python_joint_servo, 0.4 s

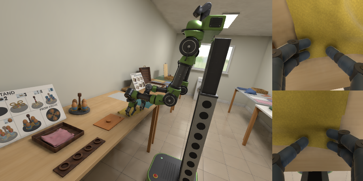R joints -20 -3 95 36 -75 99, 446 -35 838, 14 -2 -99, 6 -100 3, 30, tips 0 -24 146, 12 23 147, -12 23 147. L joints 1 3 88 37 -100 65, 484 159 839, 15 -2 -99, -41 -91 -5, 25, tips 0 22 146, 12 -20 146, -12 -20 147. Torso joints 728. Base. Camera 26 1184 1381, 37 -89 -26, -91 -41 11
right.servo_j([-0.343, -0.060, 1.650, 0.623, -1.305, 1.722])
right.gripper.move(0.030)
right.move_thumb(0.000, -0.024, 0.146)
right.move_index(0.012, 0.023, 0.147)
right.move_middle(-0.012, 0.023, 0.147)
left.servo_j([0.017, 0.048, 1.535, 0.649, -1.741, 1.134])
left.gripper.move(0.025)
left.move_thumb(0.000, 0.022, 0.146)
left.move_index(0.012, -0.020, 0.146)
left.move_middle(-0.012, -0.020, 0.147)
torso.move(0.728)
base.move(0.000, 0.000, 0.000)

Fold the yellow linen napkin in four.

right.servo_j([-0.344, -0.061, 1.643, 0.624, -1.298, 1.719])
right.gripper.move(0.031)
right.move_thumb(0.000, -0.025, 0.146)
right.move_middle(-0.012, 0.024, 0.147)
left.servo_j([0.029, 0.055, 1.514, 0.664, -1.747, 1.124])
left.gripper.move(0.027)
left.move_thumb(0.000, 0.024, 0.147)
left.move_index(0.012, -0.020, 0.147)
left.move_middle(-0.012, -0.020, 0.146)
